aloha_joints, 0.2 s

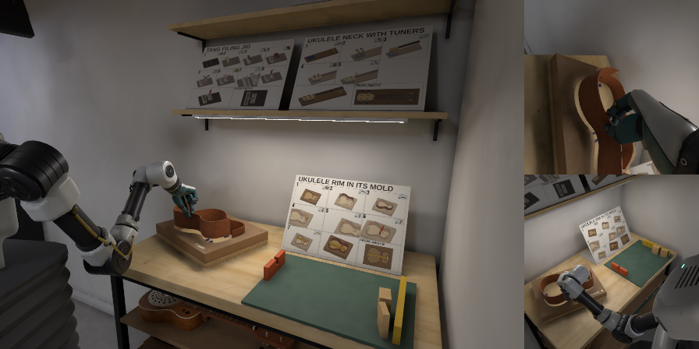R joints 29 3 104 -11 -91 -15, 544 -308 1012, 5 -35 -94, 100 6 3, 0, tips 16 39 124, 24 54 125, 6 51 124, -10 43 56, -22 42 51. Torso joints 394. Base. Camera -541 -720 1414, 97 12 -21, 12 -99 0
[0.498, 0.060, 1.818, -0.187, -1.587, -0.258, 0.00, 0.016, 0.039, 0.124, 0.024, 0.054, 0.125, 0.006, 0.051, 0.124, -0.010, 0.043, 0.056, -0.022, 0.042, 0.051, 0.394, 0.000, 0.000, 0.000]

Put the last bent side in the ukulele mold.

[0.486, 0.078, 1.840, -0.134, -1.596, -0.245, 0.00, 0.016, 0.047, 0.121, 0.023, 0.051, 0.124, 0.006, 0.047, 0.121, -0.010, 0.043, 0.056, -0.022, 0.042, 0.051, 0.394, 0.000, 0.000, 0.000]
